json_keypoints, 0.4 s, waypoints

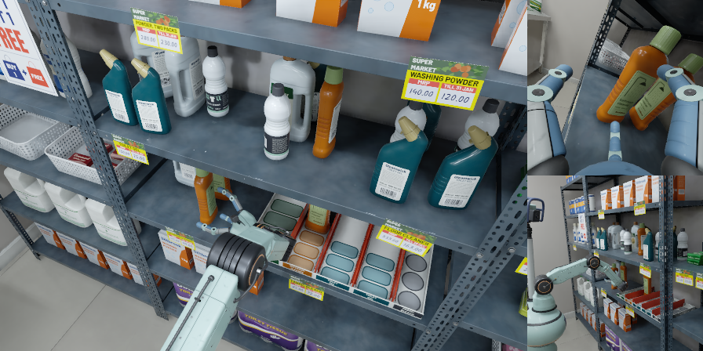R 638 222 135, 17 99 0, 99 -17 -3, 130, tips 0 -73 147, 63 36 147, -63 36 147. Base. Camera -43 -255 1071, 66 30 -69, 41 -91 0
{"arm": {"points": [618.0, 104.0, 135.6, 564.6, 234.9, 137.6, 712.1, 209.6, 133.4], "thumb": [0.0, -73.2, 146.9], "index": [63.0, 36.2, 146.9], "middle": [-62.9, 36.3, 146.8]}, "base": [0.0, 0.0, 0.000]}

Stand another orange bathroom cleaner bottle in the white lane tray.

{"arm": {"points": [688.9, 142.3, 134.9, 637.5, 274.1, 137.1, 784.7, 246.4, 133.9], "index": [62.7, 36.1, 146.9], "middle": [-62.8, 36.7, 146.7]}, "base": [0.0, -0.2, 0.000]}
